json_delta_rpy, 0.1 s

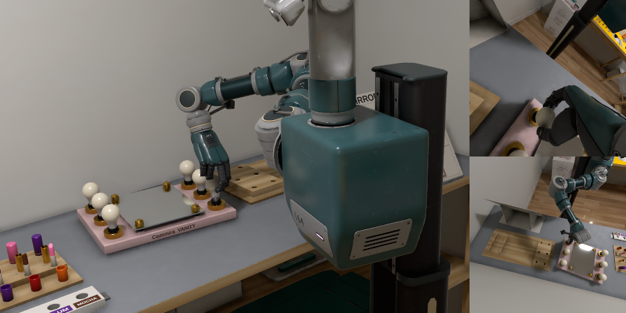R 80 -588 101, 5 -24 -97, -21 95 -25, 37, tips 15 20 125, 24 71 125, 6 73 125, -10 43 56, -22 42 51. Base. Camera 510 845 677, -31 -90 -32, -94 34 -7

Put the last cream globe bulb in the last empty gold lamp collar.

{"arm": {"position": {"x": 0.0, "y": 0.4, "z": -0.8}, "grip": 0.23}}
